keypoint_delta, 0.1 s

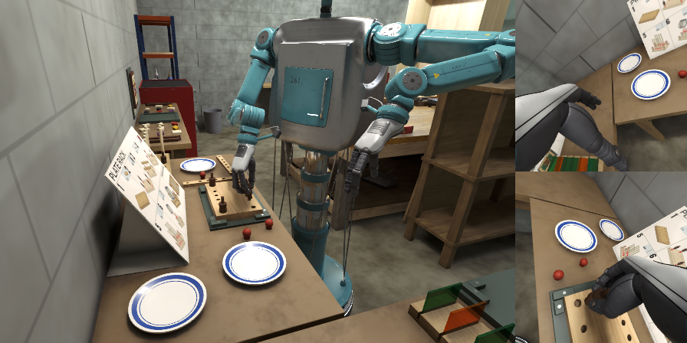R -25 411 835, 18 98 8, -54 17 -82, 13, tips 15 32 124, 24 59 125, 6 61 125. L 240 274 601, 0 100 0, 69 0 72, 96, tips 15 12 123, 21 -106 124, 4 -106 125. Base. Camera 516, 0 39 92, 100 -1 0

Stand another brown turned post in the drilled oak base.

R503514497494502488508498510t501512497i499494498m500494498 L500500500
